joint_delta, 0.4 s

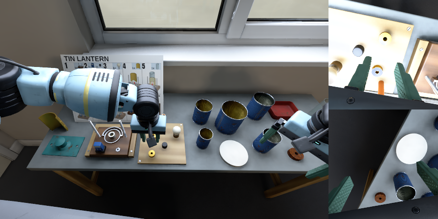R joints 118 69 -89 130 -91 90 -74, 393 -296 205, 1 0 -100, 70 71 1, 110. L joints 116 25 -109 102 83 -72 82, 470 89 81, 0 1 -100, -6 100 1, 40. Torso joints 384. Base. Head 6 50. Camera 199 8 583, 64 7 -76, 11 -99 0

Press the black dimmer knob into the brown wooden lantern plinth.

R501500501501501501500500 L472410508410500505502500
